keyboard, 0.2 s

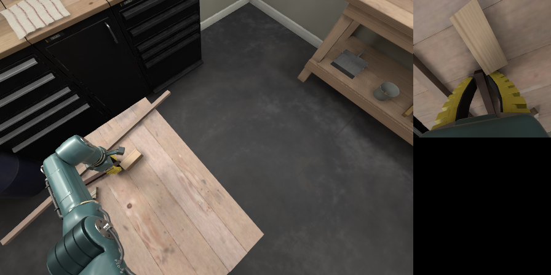R -386 723 153, 0 100 0, 55 0 -83, 28. Base. Camera 730, 0 93 36, 100 0 0

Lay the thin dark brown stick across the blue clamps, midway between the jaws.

> f1 x1
